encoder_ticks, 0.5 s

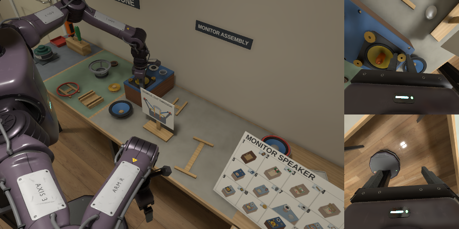R joints 101 84 -121 133 -74 -13 137, 302 -312 193, 0 0 -100, 0 -100 0, 110. L joints 95 39 -126 73 -60 13 -87, 554 312 147, -1 0 -100, -55 -84 0, 22. Torso joints 876. Base. Camera 213 -673 979, 33 62 -71, 89 -45 2
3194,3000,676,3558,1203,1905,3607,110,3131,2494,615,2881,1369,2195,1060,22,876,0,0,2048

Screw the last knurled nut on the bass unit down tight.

3193,3000,675,3557,1205,1904,3605,110,3159,2477,560,2891,1405,2218,318,32,876,0,0,2048
